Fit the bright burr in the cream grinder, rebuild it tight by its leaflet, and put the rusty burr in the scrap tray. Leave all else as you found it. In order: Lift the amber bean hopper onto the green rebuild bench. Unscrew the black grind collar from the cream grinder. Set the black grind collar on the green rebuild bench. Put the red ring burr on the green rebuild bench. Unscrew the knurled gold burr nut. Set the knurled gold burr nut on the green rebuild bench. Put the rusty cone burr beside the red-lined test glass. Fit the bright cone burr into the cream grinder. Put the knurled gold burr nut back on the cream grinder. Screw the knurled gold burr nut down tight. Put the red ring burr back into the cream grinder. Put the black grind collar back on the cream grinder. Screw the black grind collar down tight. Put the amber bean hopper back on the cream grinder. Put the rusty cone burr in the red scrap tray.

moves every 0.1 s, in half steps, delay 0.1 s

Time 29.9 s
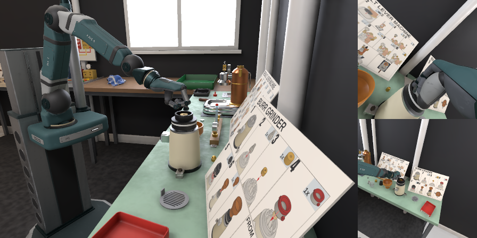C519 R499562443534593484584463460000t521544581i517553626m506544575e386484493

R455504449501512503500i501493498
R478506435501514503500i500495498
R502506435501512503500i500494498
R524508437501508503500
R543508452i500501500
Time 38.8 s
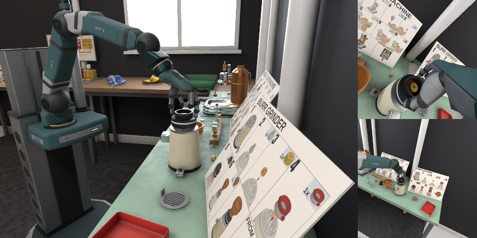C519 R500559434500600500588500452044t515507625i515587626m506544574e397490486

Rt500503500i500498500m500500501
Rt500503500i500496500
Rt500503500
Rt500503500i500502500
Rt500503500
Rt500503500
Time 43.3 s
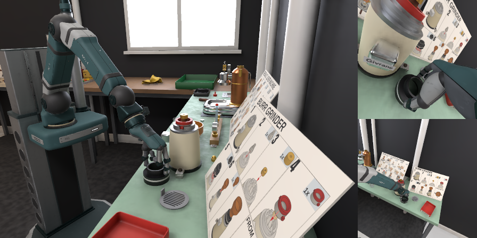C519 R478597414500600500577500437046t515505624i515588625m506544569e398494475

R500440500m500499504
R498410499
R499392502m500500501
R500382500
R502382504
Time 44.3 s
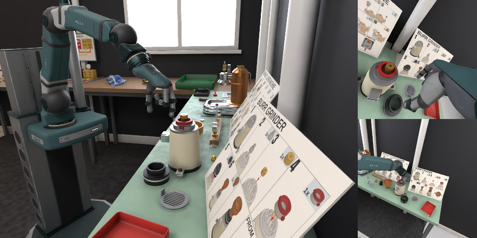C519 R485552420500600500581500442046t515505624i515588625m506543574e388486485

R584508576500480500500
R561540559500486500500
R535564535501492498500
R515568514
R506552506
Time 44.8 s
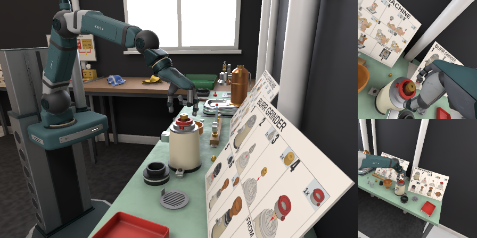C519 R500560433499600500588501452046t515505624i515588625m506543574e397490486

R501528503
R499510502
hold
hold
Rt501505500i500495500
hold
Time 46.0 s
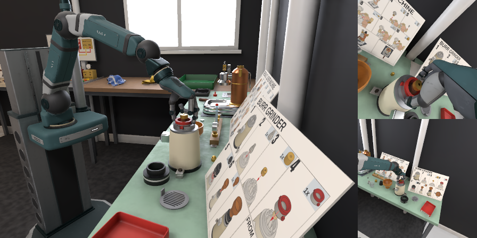C519 R501565434500600500588500452035t515513624i515582625m506543574e398490485

hold
Rt500501500i500497500
Rt500506500i500492500m500500499
Rt501511499i501487499m500500497
R500492500t501513498i501487498
R500476500t501514498i502486498m500500497
R500452500i501486498m500500497
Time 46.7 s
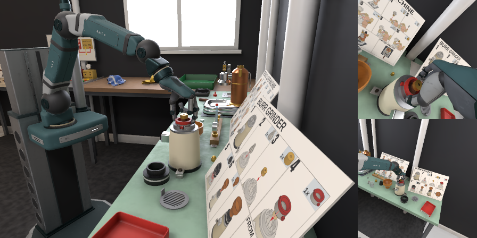C519 R500564434500600500588500452032t515515624i515580625m506544571e398490485

R500430500m500500497
R492424487500502500500m500500497
R476434463500508500500
R459456435500514500500m500500497
R445480412500518500500
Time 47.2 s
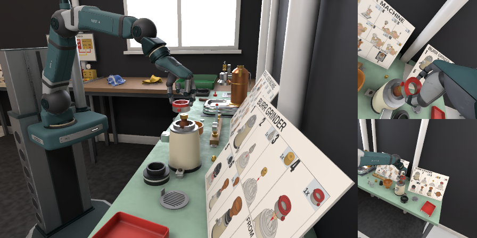C519 R497548429500600500586500449032t515515624i515580625m506544567e395489486

R439502400500520500500m500500497
R435522398500522500500
R437540403500520500500
R442558409500518500500m500501498
R447572417500516500500
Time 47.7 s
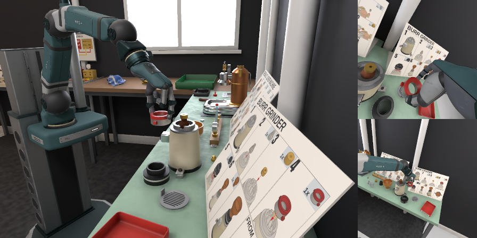C519 R483553406500600500575500434032t515515624i515580625m506544564e392489480

R451584422500516500500
R456592433498514499500
R464602445498510499500
R475608465500506500500
R484614480
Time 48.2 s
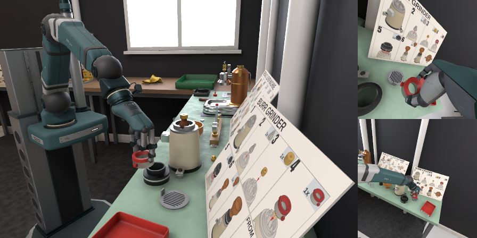C519 R472576389500600500567500426032t515515624i515580625m506545562e394494471

R493604493
R497582498498500499500
R498556499
R498540499500500500500
R500524500
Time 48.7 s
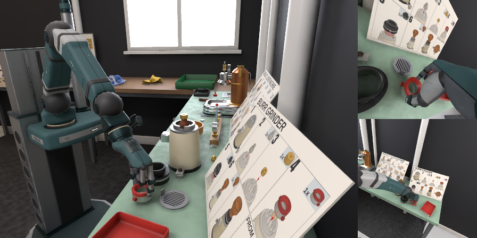C519 R471598387500600500566500425032t515515624i515580625m506545562e399500464

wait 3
R500500500t500511498i501490499
Rt500504500i500497500
Rt500499500i500501500
Rt500497500i500503500
Rt500495500i500505500
Rt500492500i500507500m500499505
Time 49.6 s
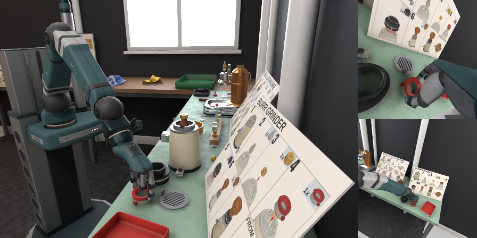C519 R471600388500600500566500425036t515513624i515583625m506545562e400501463

Rt500494500i500504500m500499506
Rm500500506
R500496500t500499500m500500506
R500472500m500500506
R500444500
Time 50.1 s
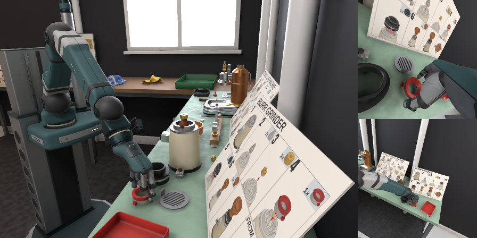C519 R471599388500600500566500425045t515506624i515587625m506544570e400501463

R501416506
R505398510500498500500m500500501
R513392520500496500500
R521396533500492500500
R530404546500490500500
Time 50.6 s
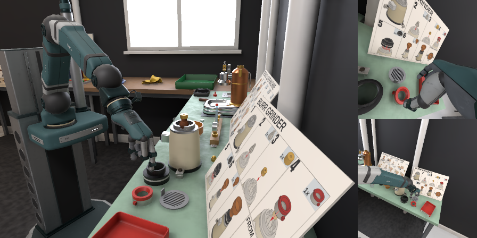C519 R473576390500600500568500426044t515506624i515587625m506544574e395495469

R537412557502488501500
R543420566502486501500
R548428572500484500500
R552442582500484500500
R556456589500482500500
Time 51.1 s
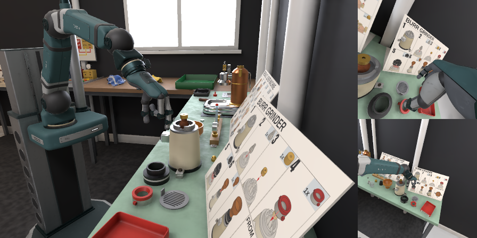C519 R483555406500600499576500435044t515506624i515587625m506544574e392490478

R560474594500480500500
R562488595500480500500
R560500592502480501500
R553510583502484501500
R535524556501490498500
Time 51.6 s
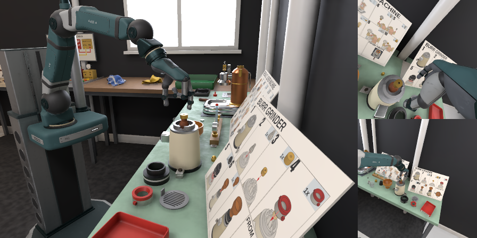C519 R497551429499600500586500450044t515506624i515587625m506544574e395489485

R516534527
R503526509500498500500
R502512504
hold
R500500500
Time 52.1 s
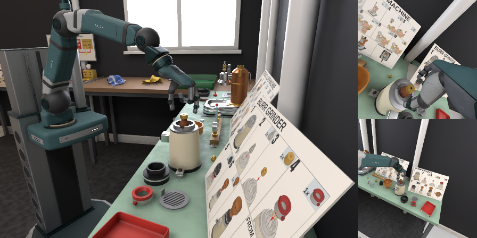C519 R500556434500600500588500453044t515506624i515587625m506544574e397490486

R498500499t500505500i500493500
R496502492500502500500t500511500i500487500
R492504483500504500500t500511500i500487500
R490504479500504500500t500510500i500488500
R490508479500504500500t500509500i500495500
R487518487500504500500t500507500i500495500
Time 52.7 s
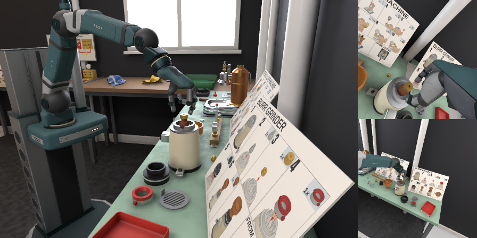C519 R499557431500600500587500451027t515517625i515574625m506544574e396490485

R484528495t501502499i501495499
R480522501t500502500i500498500
R482508510t501504499i501495499
R503500543500492500500t500502500i500501500
R531500573500486500500t500505499i500495499m500500499
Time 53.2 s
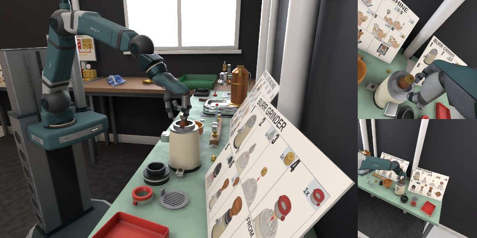C519 R495561431500600500586500449018t515524624i515568625m506543574e394489486

R557500552500488500500t500499500i501500500m500500501
R562500507i502490500
R529500445500506500500m500500501
R484502418500514500500
R447498453500512500500t496501500
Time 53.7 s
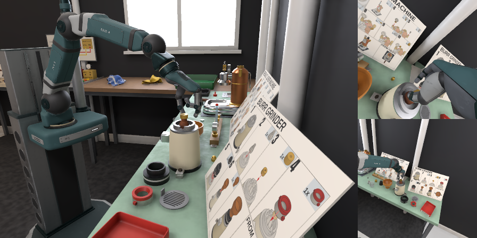C519 R505561434499600500589501454018t519523624i515569626m506543575e401492484

R439500498t490509500
R473500556498494499500t496505500
R517498583498484499500t499502500
R554502550i501498499
R561502502i502489499
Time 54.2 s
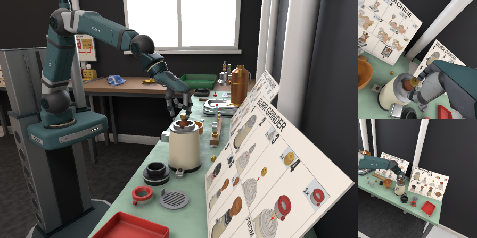C519 R498561436501600500588499453022t515525625i513579627m506543575e394488487

R527500444500508500500t500499500
R483500420500514500500i500499500
R445498452500512500500
R439500498t491509499
R473500559500492500500
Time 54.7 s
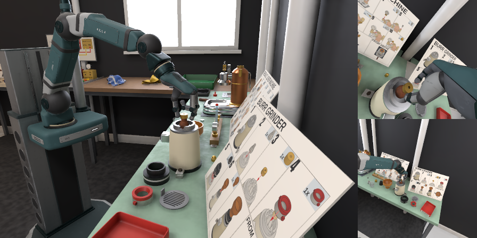C519 R500561428500600500586500449021t517520625i515569625m506543574e399491483

R517498583498484499500t500502500
R554502550
R561502502i502488499
R528500442502506501500t500499500i500496500
R484500418500514500500i500499500
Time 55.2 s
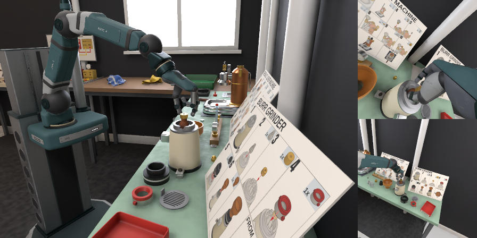C519 R504561438500600500589500455017t515525625i515570626m506543574e399491486

R445498452500512500500
R438500500t494509499
R473500559500492500500t497505499
R519498584498484499500t499502500
R555502548
